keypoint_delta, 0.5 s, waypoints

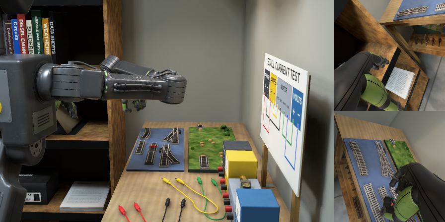R -130 360 1456, 0 100 0, 79 0 61, 12, tips 17 27 107, 18 66 108, 6 43 74, -10 40 66, -21 39 59. L -431 400 1515, -1 100 0, -67 -1 -75, 96, tips 15 12 123, 21 -106 124, 4 -106 125, -12 -107 122, -28 -104 102. Base. Camera 509, 0 24 97, 100 0 0

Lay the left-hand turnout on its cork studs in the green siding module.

R500500501497501496504501502t500500500i500500500m500500500r500500499l500500500 L500500501t500500500i500500500m500500500r500500500l500500500 B491482587
